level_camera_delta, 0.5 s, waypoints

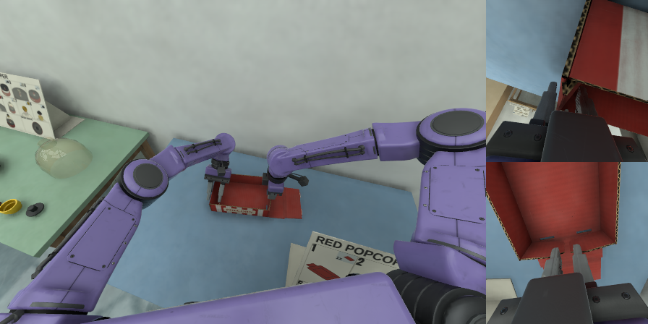R 112 621 333, -1 100 2, 11 -2 99, 21. L -114 640 325, -19 74 -64, 98 15 -12, 33. Base. Head -8 52. Camera 686, 0 79 62, 100 0 0

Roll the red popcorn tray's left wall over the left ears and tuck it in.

R500508502499500499503 L492508506499500500496 B500500500 E501500
